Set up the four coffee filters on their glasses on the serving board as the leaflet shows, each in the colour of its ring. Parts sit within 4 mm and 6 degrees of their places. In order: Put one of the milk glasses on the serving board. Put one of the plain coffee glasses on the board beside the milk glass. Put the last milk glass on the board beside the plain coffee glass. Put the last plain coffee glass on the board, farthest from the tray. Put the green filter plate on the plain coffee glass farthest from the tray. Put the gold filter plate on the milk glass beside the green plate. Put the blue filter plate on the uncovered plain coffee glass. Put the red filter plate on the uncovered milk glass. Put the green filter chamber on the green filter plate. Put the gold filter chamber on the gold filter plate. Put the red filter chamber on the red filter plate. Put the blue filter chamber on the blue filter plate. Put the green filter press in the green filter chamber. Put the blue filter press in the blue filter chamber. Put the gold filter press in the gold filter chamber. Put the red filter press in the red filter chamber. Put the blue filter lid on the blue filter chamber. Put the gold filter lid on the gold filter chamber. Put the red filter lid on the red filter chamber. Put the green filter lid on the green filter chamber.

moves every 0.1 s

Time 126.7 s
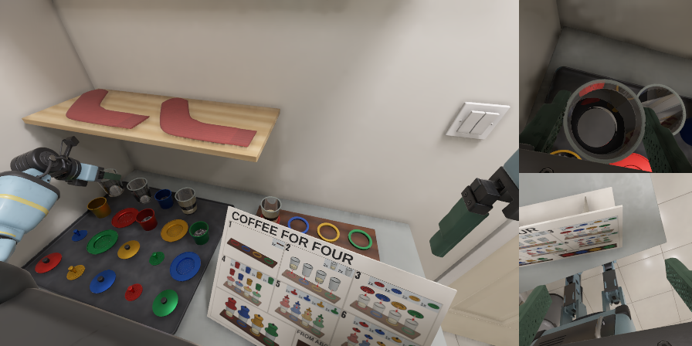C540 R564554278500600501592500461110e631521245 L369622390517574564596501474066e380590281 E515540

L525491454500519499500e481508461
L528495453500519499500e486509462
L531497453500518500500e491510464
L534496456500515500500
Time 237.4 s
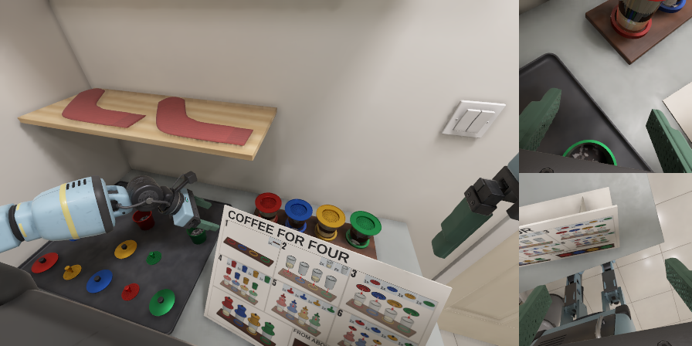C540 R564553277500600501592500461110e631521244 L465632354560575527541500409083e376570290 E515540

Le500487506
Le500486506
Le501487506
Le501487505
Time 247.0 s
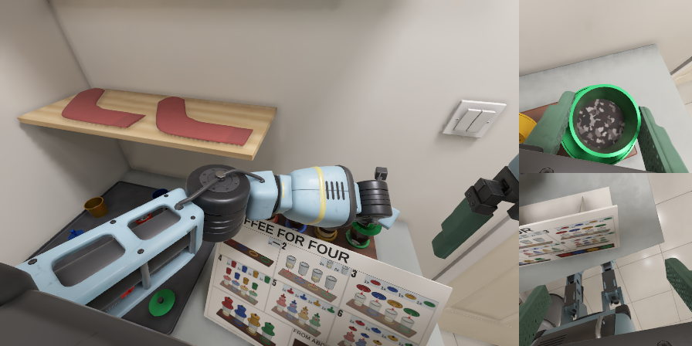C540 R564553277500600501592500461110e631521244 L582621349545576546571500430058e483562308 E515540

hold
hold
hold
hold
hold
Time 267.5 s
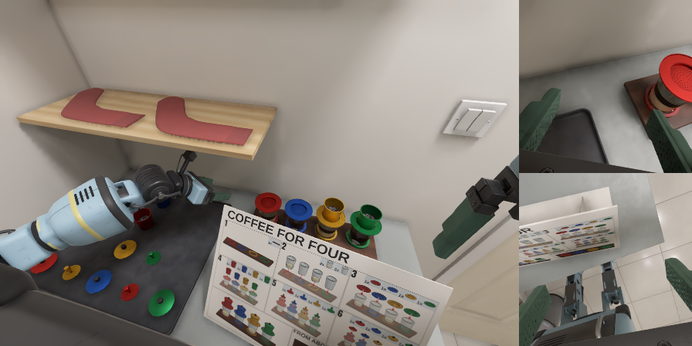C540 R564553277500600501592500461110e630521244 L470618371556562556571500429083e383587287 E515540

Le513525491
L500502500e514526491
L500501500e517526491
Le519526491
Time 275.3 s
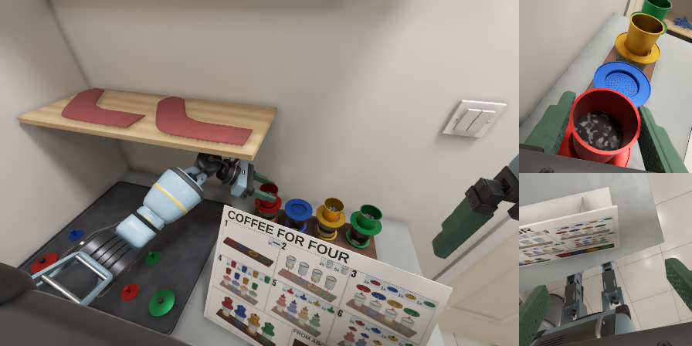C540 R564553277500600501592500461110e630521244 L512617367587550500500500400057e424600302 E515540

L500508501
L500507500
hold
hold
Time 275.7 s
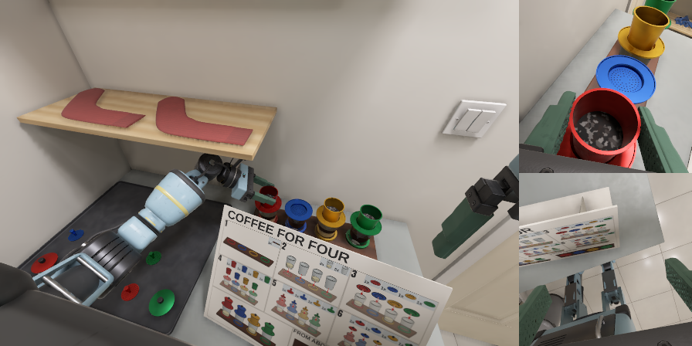C540 R564553277500600501592500461110e630521244 L512620367587550500501500400057e424600302 E515540

L500500500
hold
L500500500500500500516
hold
hold
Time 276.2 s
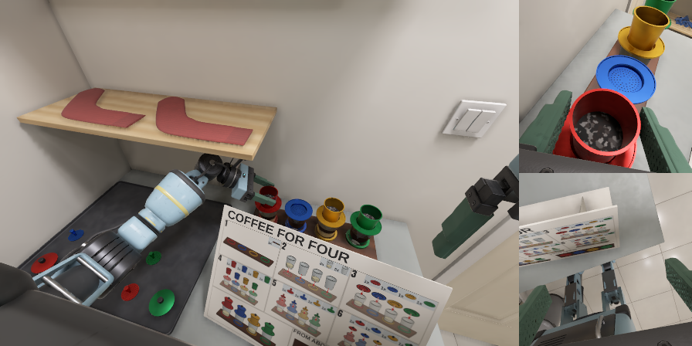C540 R564553277500600501592500461110e630521244 L512620367587550500501500400071e424600302 E515540

hold
hold
hold
L500492500
L498484500
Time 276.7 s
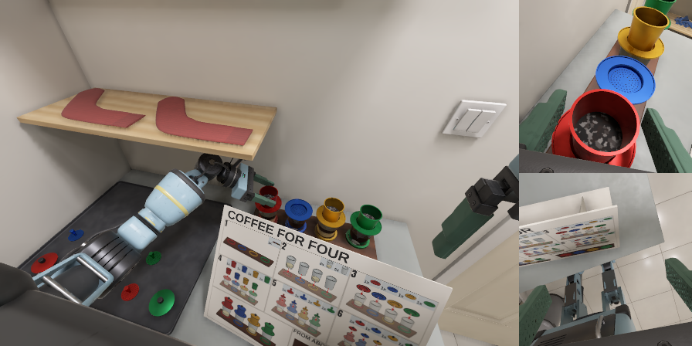C540 R564553277500600501592500461110e630521244 L512619367587550500501500400073e424600302 E515540

L491484500501498500500
L482491500500496501510
L467501501500492503500
L455509504500489504500e467505483
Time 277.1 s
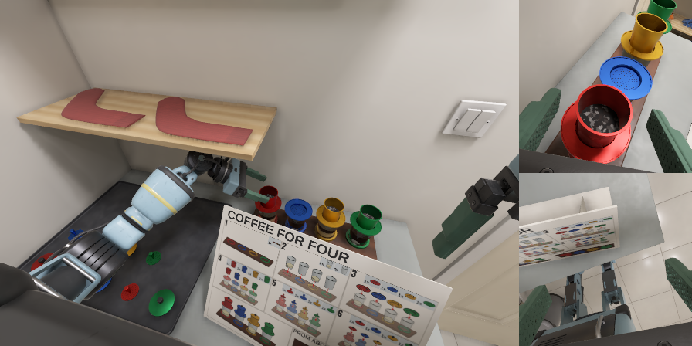C540 R564553277500600501592500461110e630521244 L504615367585552507508500400083e415600300 E515540

L451518509499487505500e470505482
L452524514499486506500
L455527516498485506500
L458527516498485504500
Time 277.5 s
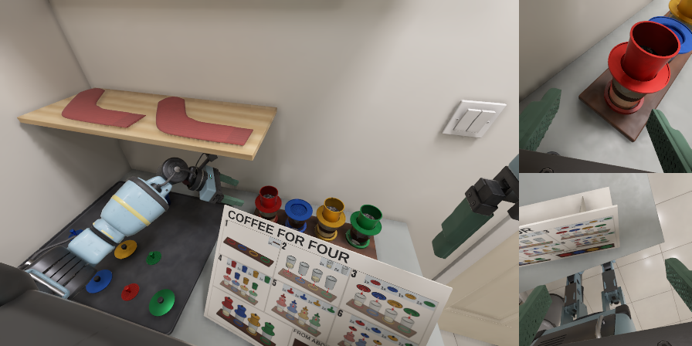C540 R564553277500600501592500461110e631521244 L485623372579558521526500403083e404601293 E515540

L467522512499488503500
L478515508500492502500
L489508504
hold
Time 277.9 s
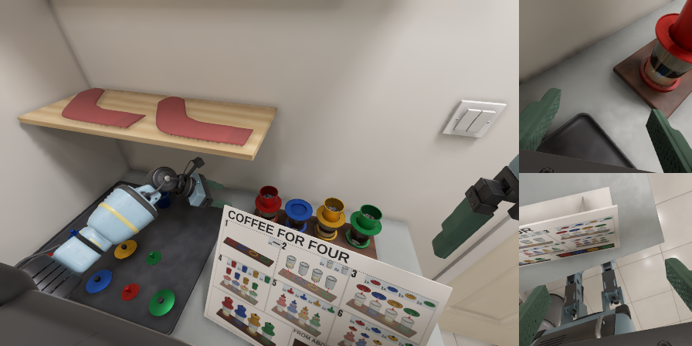C540 R564553277500600501592500461110e631521244 L472632376572561532541500409083e400602289 E515540

hold
hold
Le498497501
L501499501e491489504
Le486483507
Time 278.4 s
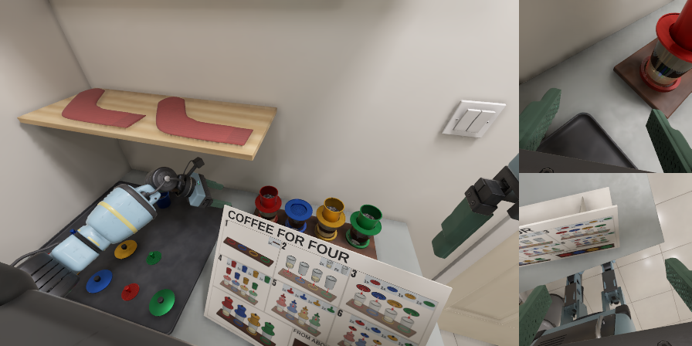C540 R564553277500600501592500461110e630521244 L472632377572561532541500409083e398599290 E515540

Le486482507
Le487481507
Le489480507
Le491481507
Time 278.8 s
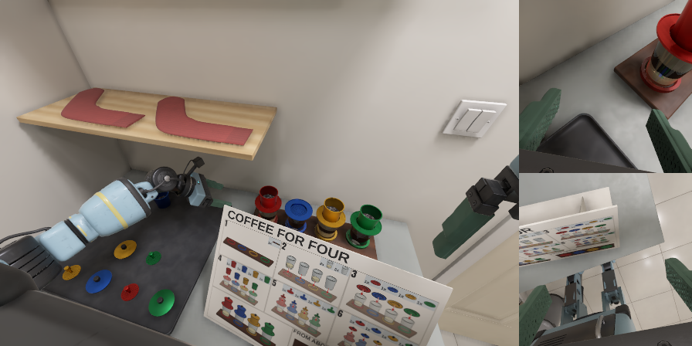C540 R564553277500600501592500461110e630521244 L472632377572562532541500409083e392591293 E515540

Le492482507
Le493483507
Le494482507
Le495482506
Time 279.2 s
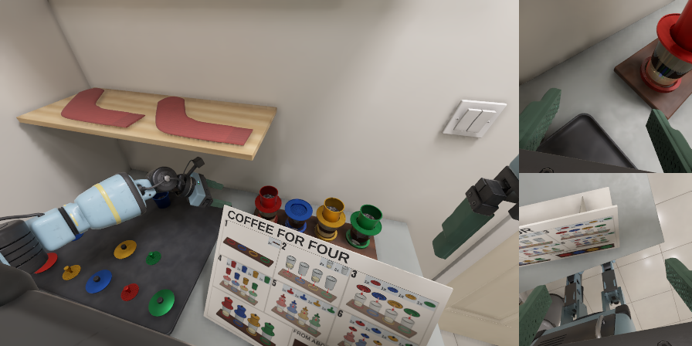C540 R564553277500600501592500461110e630521244 L472632376572562532541500409083e389583296 E515540

Le496483506
Le497484506
Le498484506
Le499485506
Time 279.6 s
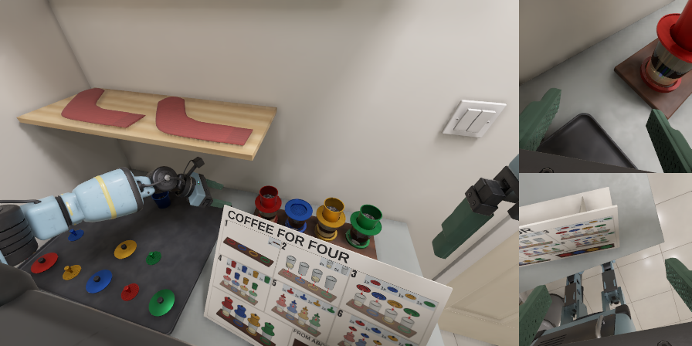C540 R564553277500600501592500461110e630521244 L472632377572562532541500409083e388576299 E515540

Le499487505
hold
hold
hold
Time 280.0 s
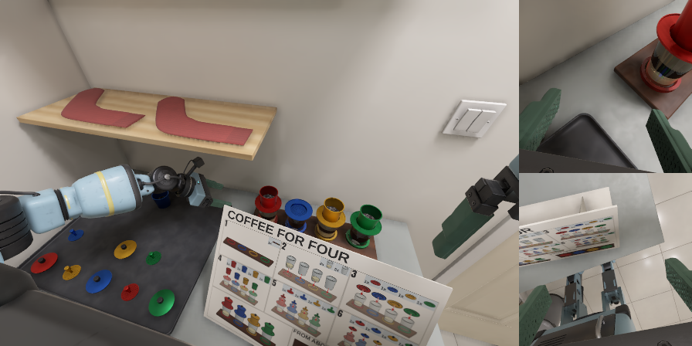C540 R564553277500600501592500461110e630521244 L472632377572562532541500409083e388572301 E515540

L491499502500497500500
L481498505499494501500
L469497508498492503500
L459497510498489504500
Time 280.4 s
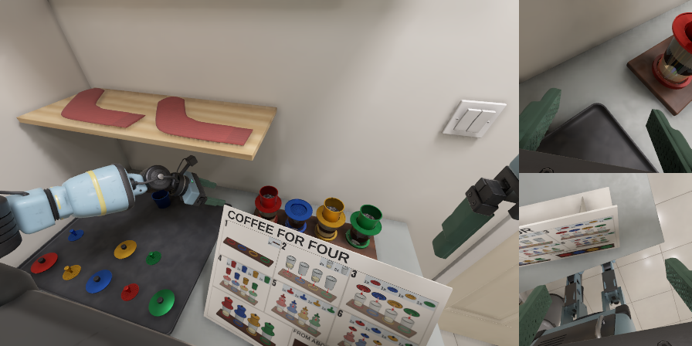C540 R564553277500600501592500461110e630521244 L464631379568564537548500412083e384570299 E515540

L453499510498487504500
L452500510497486504500
L452500510496486504500e488485492
L451501510496486504500
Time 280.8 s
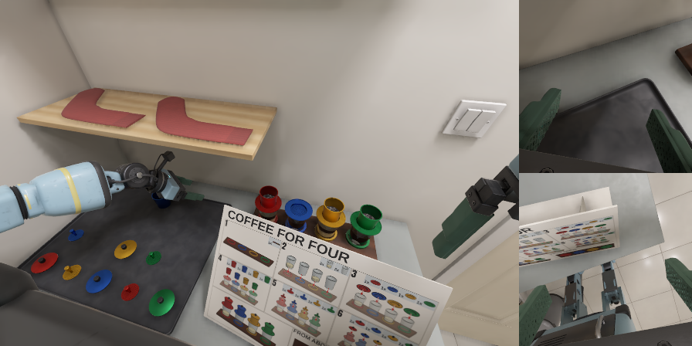C540 R564553277500600501592500461110e631521244 L443631383555569546565499424083e378564294 E515540

L451502509497485504500
L451504508497485504500
L453503507497485503500
L456503506497486502500
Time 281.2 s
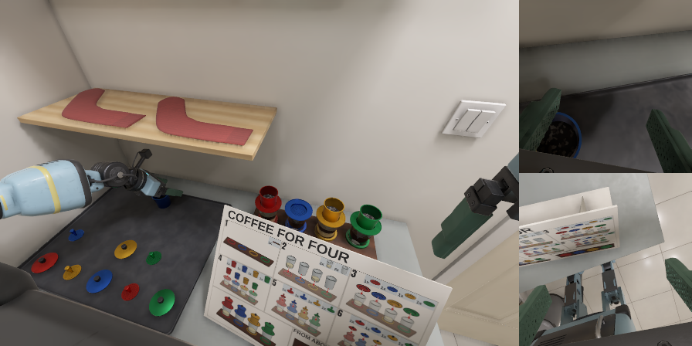C540 R564553277500600501592500461110e631521244 L421632387540574554580500441083e374561291 E515540

L466503505498489502500
L478503503498493501500
L489501502499496501500
hold
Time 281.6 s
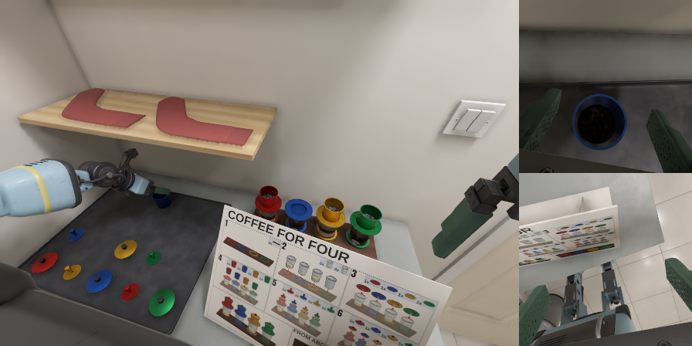C540 R564553277500600501592500461110e631521244 L410633388532577556587500451083e373560289 E515540

hold
hold
L502512501
L503523501
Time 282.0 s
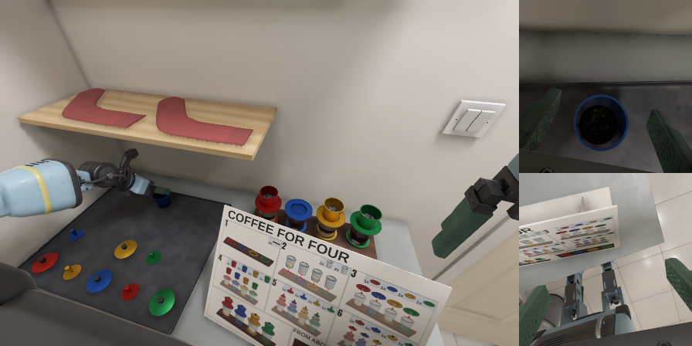C540 R564553277500600501592500461110e630521244 L411635389531577556587500451083e373561290 E515540

L502526501
L500521501
L500512500
hold
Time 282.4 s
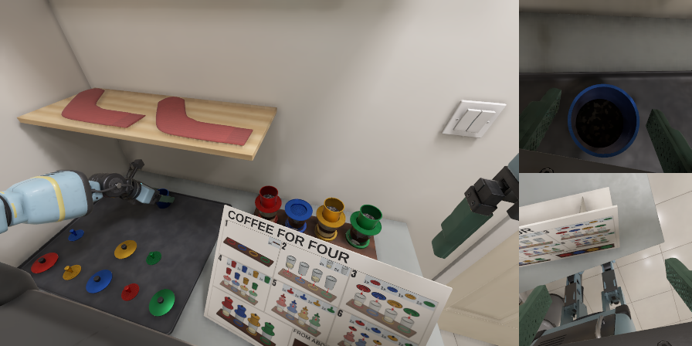C540 R564553277500600501592500461110e631521244 L411644389531577556587500451083e376565292 E515540

L500500500
L500500500500500500460
L500500500500500500460
L500500500500500500460
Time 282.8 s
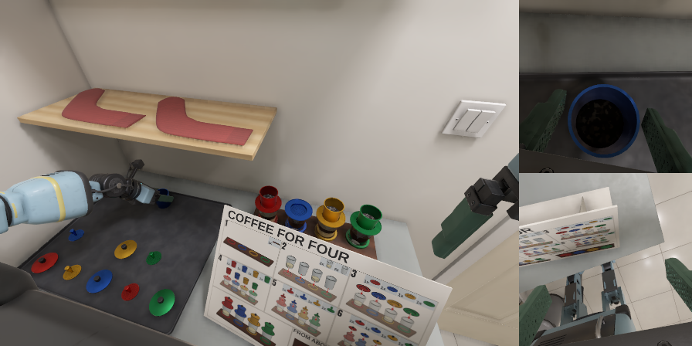C540 R564553277500600501592500461110e630521244 L411644389531577556587500451067e376565292 E515540

L500500500500500500460
L500500500500500500490
L500500500500500500490
L500500500500500500490
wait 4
L500491499
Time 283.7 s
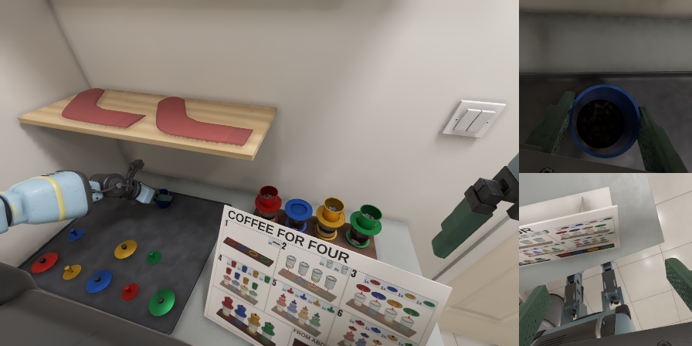C540 R564553277500600501592500461110e630521244 L411644389532577556587500451057e376565292 E515540

L501481495
L503473483
L506470469
L508470460500501500500
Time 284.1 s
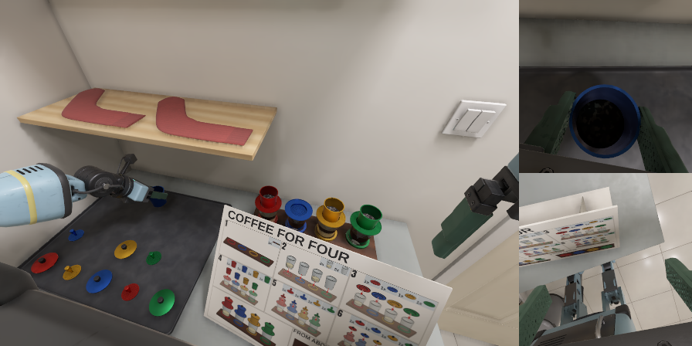C540 R564553277500600501592500461110e630521244 L412633381531577556587500451057e369558285 E515540

L510472456
L511473454
L512474455
L513473456
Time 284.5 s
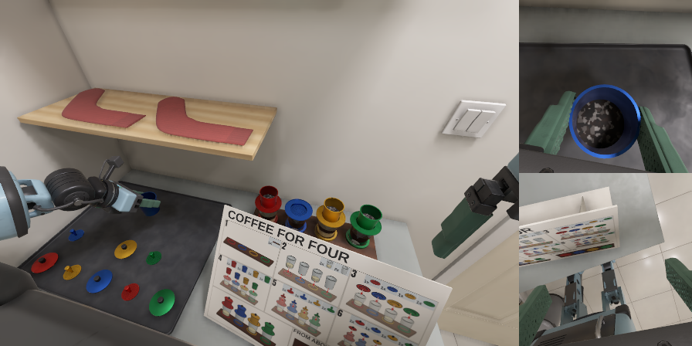C540 R564553277500600501592500461110e631521244 L418620359532576556587500450057e361551270 E515540

L516471459
L522466468500498499500
L528463478500495500500
L532461488499494500500
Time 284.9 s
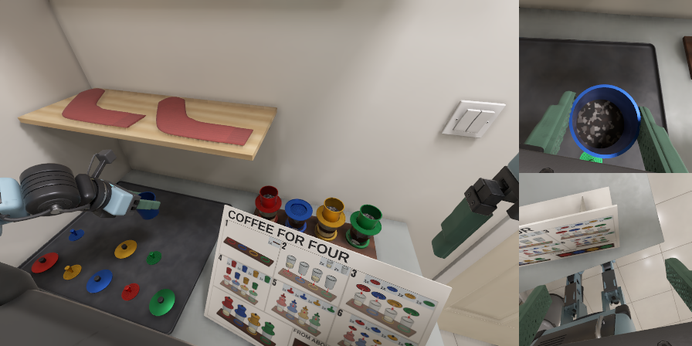C540 R564553277500600501592500461110e631521244 L428604347529576558589500455057e358546262 E515540

L535460496499494500500
L539464501500495500500
L543470504500495500500e517504543
L547478505500494499500
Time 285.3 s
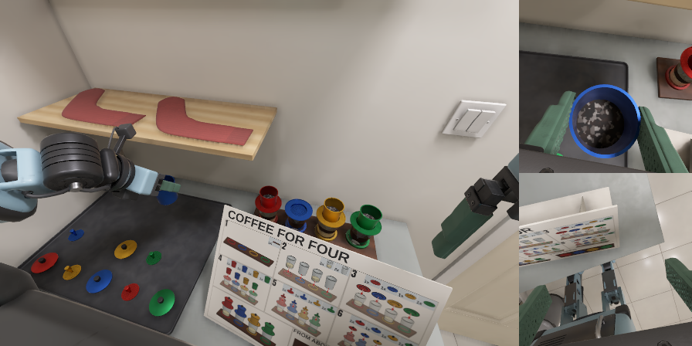C540 R564553277500600501592500461110e631521244 L446589347524577559593500462057e363548275 E515540

L550483504501494500500
L552490500500494500500
L553492497500494500500
L552495493500494500500e548500547
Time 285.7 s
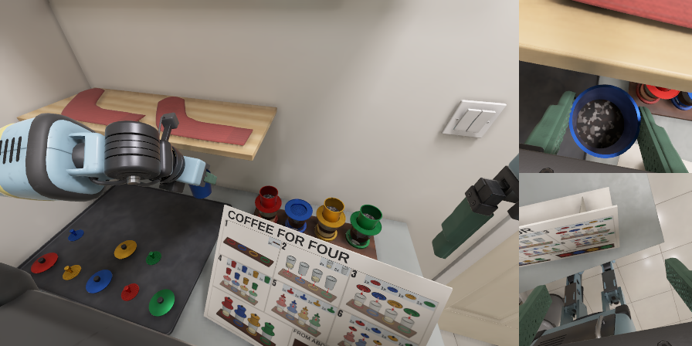C540 R564553277500600501592500461110e630521244 L469585347519577561596500471057e379550298 E515540

L552496490500494500500e553498543
L552498488500494500500e557499538
L551500487500494499500e560501532
L551500488501493499500e563501526
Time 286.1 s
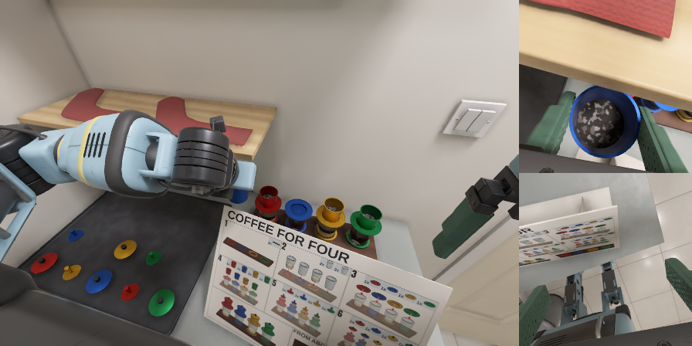C540 R564553277500600501592500461110e630521244 L491584341513577563598499481057e404549316 E515540

L550503490500492500500e566502521
L551506494500491500500e566495514
L551511498500491500500e564489508
L550512503500490500500e562484503
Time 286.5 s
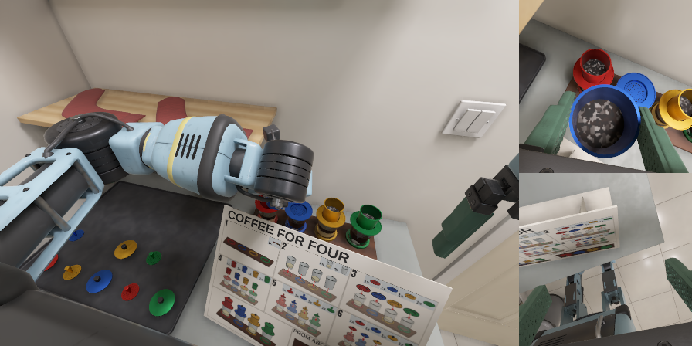C540 R564553277500600501592500461110e630521244 L514588340503577564600500495057e433547323 E515540

L547518507500488500500e559495498
L543521512500486499500e556508493
L539525514500484499500e553514489
L530527513500483499500
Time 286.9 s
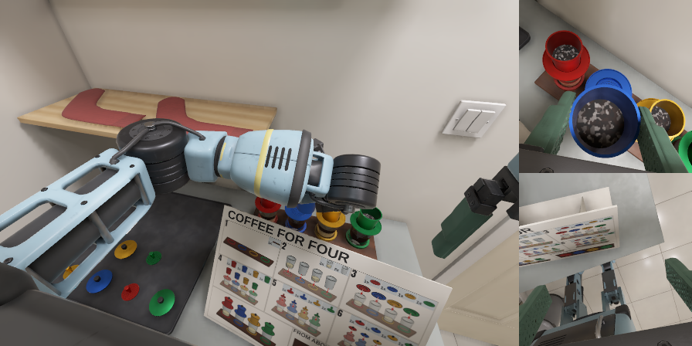C540 R564553277500600501592500461110e630521244 L531596344490577563599500515057e459548320 E515540

L521526511500483499500
L512524509500483500500
L504522507500482500500
L497521507500482499500
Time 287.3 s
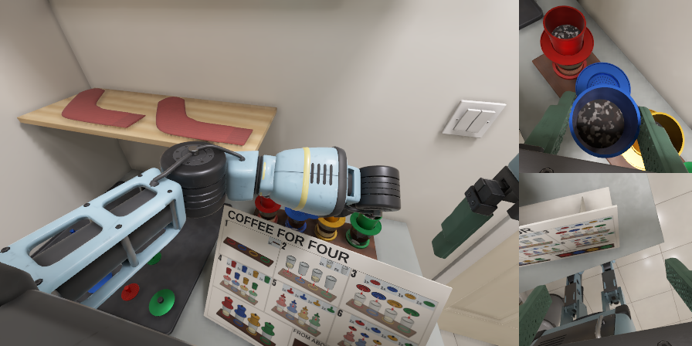C540 R564553277500600501592500461110e630521244 L537608348471577558589500545057e475555314 E515540

L492519507500482500500
L489516507500483500500
L488514506500484500500
L488511505500487500500
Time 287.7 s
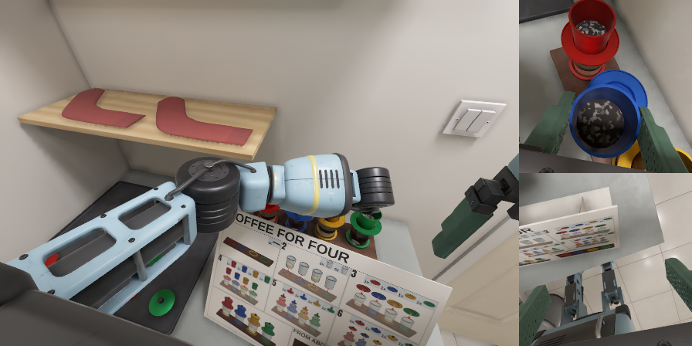C540 R564553277500600501592500461110e630521244 L532615351458577548575500566057e480560310 E515540

L490508504500491500500
L495503502500495500500
hold
L500500500
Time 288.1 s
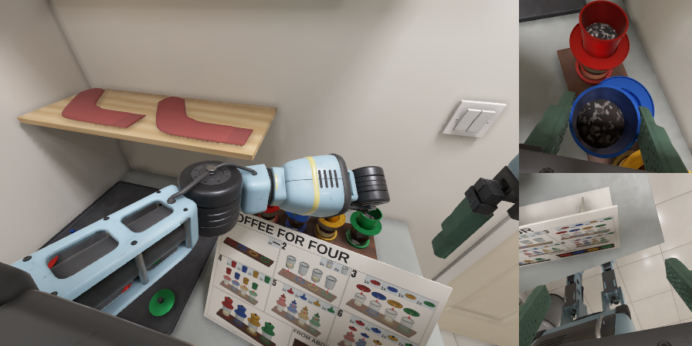C540 R564553277500600501592500461110e631521244 L530616352455577545571500571057e481562310 E515540

L500500501500500500500
hold
L500500500
L500500501
L500500510
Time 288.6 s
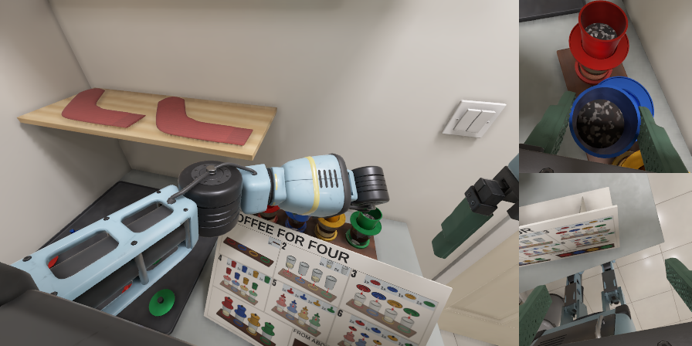C540 R564553277500600501592500461110e630521244 L530616353455577545570500571057e481562310 E515540

L500502519
L500504522
L500505519
L500507512
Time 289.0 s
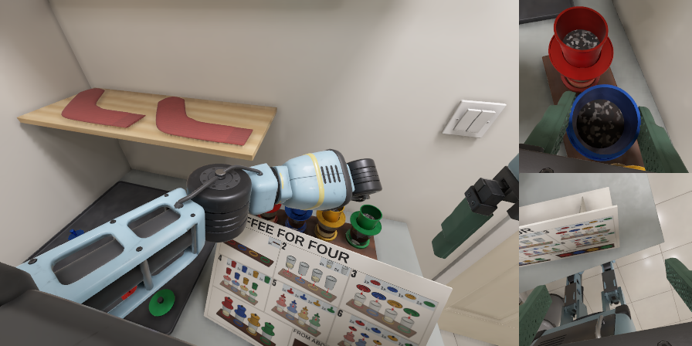C540 R564553277500600501592500461110e630521244 L530617360454577545570500571057e485562307 E515540

L500509504
L500510501
L500508500
L500505500
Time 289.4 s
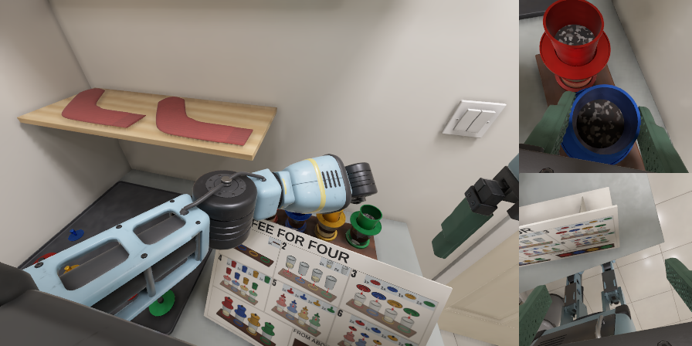C540 R564553277500600501592500461110e630521244 L530621362454577545571500571057e486564306 E515540

hold
hold
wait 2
L500500500500500500516
hold
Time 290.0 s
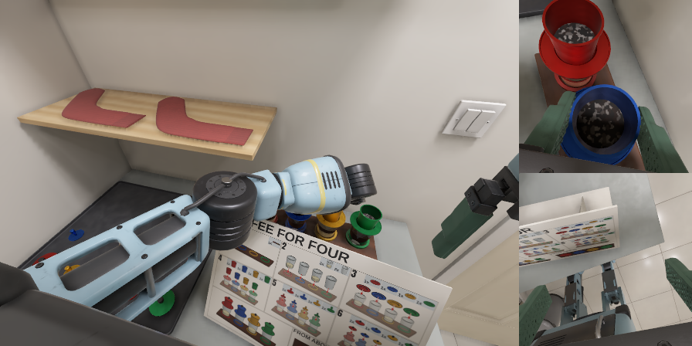C540 R564553277500600501592500461110e631521244 L530622362455577546571500571061e486564306 E515540

L500500500
hold
hold
hold
L500491500
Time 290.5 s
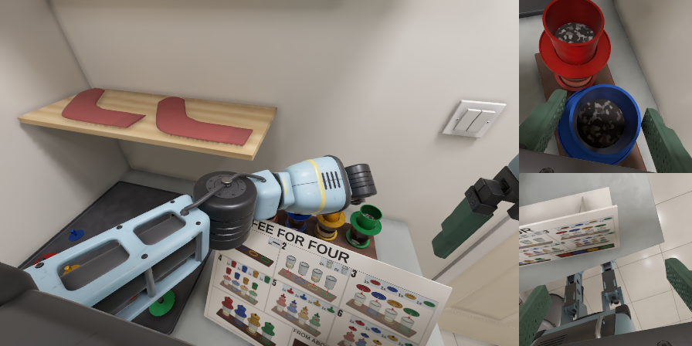C540 R564553277500600501592500461110e630521244 L530622362455577546571500571073e486564306 E515540

L501480500
L505468501501504501500
L508459500502508503465
L511454500504512504500
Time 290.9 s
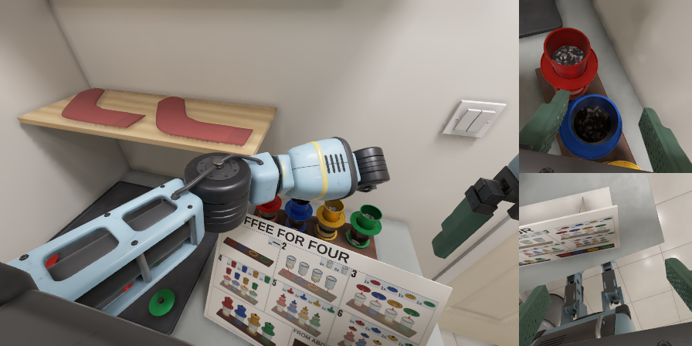C540 R564553277500600501592500461110e630521244 L533606362457574551576500565061e484557308 E515540

L512452500505516504500
L504451500504518503500
L495451500501518501500
L488451500500517500500
